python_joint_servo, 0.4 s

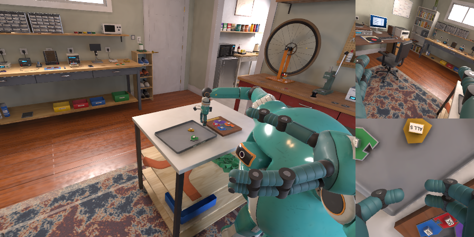R joints -36 75 37 99 -98 85 -99, 205 -635 69, 0 -1 -100, -1 -100 1, 26, tips 0 -23 129, 12 21 131, -12 21 131. L joints 7 77 73 143 96 -66 138, 308 290 539, 90 -43 -7, -40 -88 24, 126, tips 0 75 145, 12 -74 147, -12 -74 147. Torso joints 478. Base. Camera 425 523 693, -3 -89 -45, -100 1 5
right.servo_j([-0.627, 1.311, 0.648, 1.735, -1.710, 1.479, -1.731])
right.gripper.move(0.026)
right.move_thumb(0.000, -0.023, 0.129)
right.move_index(0.012, 0.021, 0.131)
right.move_middle(-0.012, 0.021, 0.131)
left.servo_j([0.115, 1.349, 1.271, 2.493, 1.678, -1.153, 2.406])
left.gripper.move(0.126)
left.move_thumb(0.000, 0.075, 0.145)
left.move_index(0.012, -0.074, 0.147)
left.move_middle(-0.012, -0.074, 0.147)
torso.move(0.478)
base.move(0.000, 0.000, 0.000)

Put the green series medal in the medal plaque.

right.servo_j([-0.481, 1.421, 0.442, 1.853, -1.694, 1.420, -2.212])
right.gripper.move(0.027)
left.servo_j([0.116, 1.349, 1.274, 2.492, 1.680, -1.154, 2.405])
